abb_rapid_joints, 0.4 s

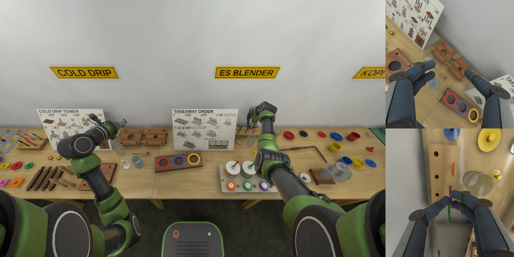R joints 17 41 50 20 -56 148, 742 -395 124, 0 0 -100, -99 -15 0, 0, tips 0 -7 146, 12 11 147, -12 10 147. L joints 29 3 139 43 -87 109, 525 364 364, 63 25 -74, 59 -77 25, 55, tips 0 37 145, 12 -35 147, -12 -35 147. Torso joints 676. Base. Head 0 52. Camera 110 -1 896, 62 0 -79, 0 -100 0
T_ROB_R: MoveAbsJ [17.5,40.9,50.3,20.3,-55.6,148.0], vmax, fine, tool0;
T_ROB_R: g_MoveTo 0.5;
T_ROB_R: Set_thumb [0.0,-7.3,145.6];
T_ROB_R: Set_index [11.5,10.5,146.9];
T_ROB_R: Set_middle [-11.5,10.1,146.8];
T_ROB_L: MoveAbsJ [28.8,2.6,139.4,43.1,-86.6,109.2], vmax, fine, tool0;
T_ROB_L: g_MoveTo 54.8;
T_ROB_L: Set_thumb [0.0,36.5,145.0];
T_ROB_L: Set_index [11.5,-35.3,146.8];
T_ROB_L: Set_middle [-11.5,-35.5,146.6];
Set_torso [676.3];
Set_base [0.0,0.0,0.0];
Set_head [-0.1,51.6];

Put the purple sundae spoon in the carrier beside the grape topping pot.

T_ROB_R: MoveAbsJ [18.6,37.1,72.2,16.5,-73.0,153.6], vmax, fine, tool0;
T_ROB_R: g_MoveTo 0.0;
T_ROB_R: Set_thumb [0.0,1.8,141.7];
T_ROB_R: Set_index [11.5,2.7,143.9];
T_ROB_R: Set_middle [-11.5,3.2,144.0];
T_ROB_L: MoveAbsJ [28.8,2.6,139.4,43.2,-86.6,109.2], vmax, fine, tool0;
T_ROB_L: g_MoveTo 55.4;
T_ROB_L: Set_thumb [0.0,36.7,145.0];
T_ROB_L: Set_index [11.5,-35.7,146.9];
T_ROB_L: Set_middle [-11.5,-35.8,146.7];
